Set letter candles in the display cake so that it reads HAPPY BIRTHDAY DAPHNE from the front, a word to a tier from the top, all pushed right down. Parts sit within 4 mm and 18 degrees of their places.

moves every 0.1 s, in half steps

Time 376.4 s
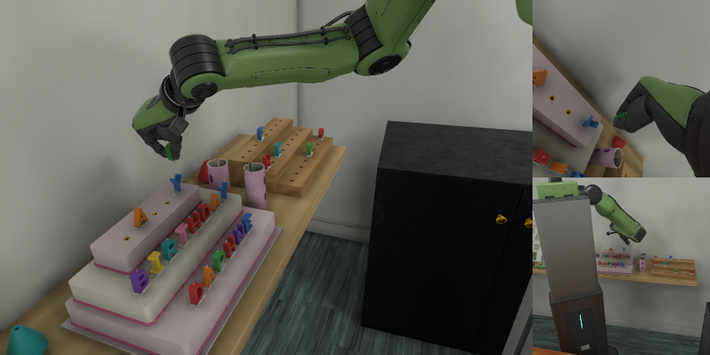C528 R450571407505592539406491532000t515535625i516556626m506545565r490542558e541526410

R472476387471514507500
R482480393472512502500
R492486414476508500500
R498490437483506500500
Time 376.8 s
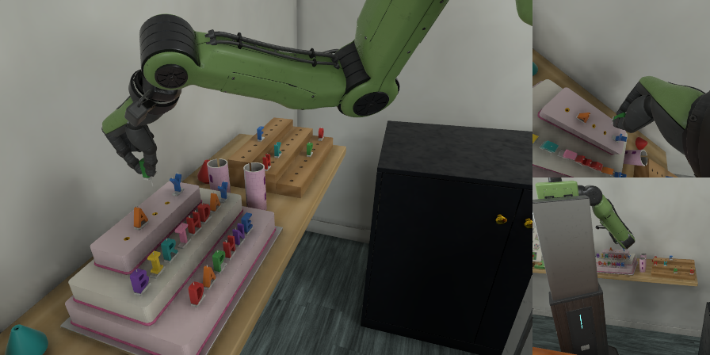C528 R447567385506598521409497541000t515535625i516556626m506545565r490542558e534537394

R499494467491504499500
R500498490
R501502498498500499500
hold
hold
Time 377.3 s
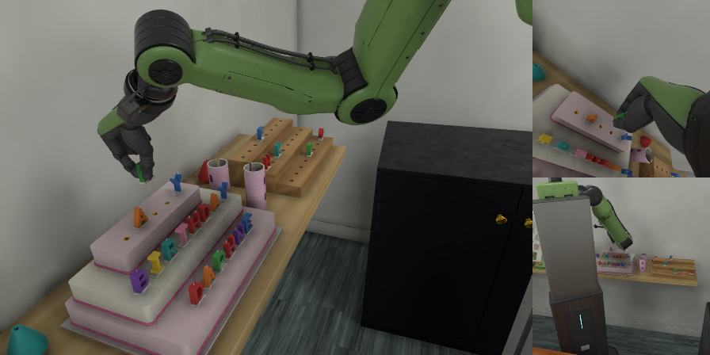C528 R447566383507598518409499542000t515535625i516556626m506545565r490542558e532539391

hold
R500522500497498500500
R500542500497496500500
R502546501498494499500
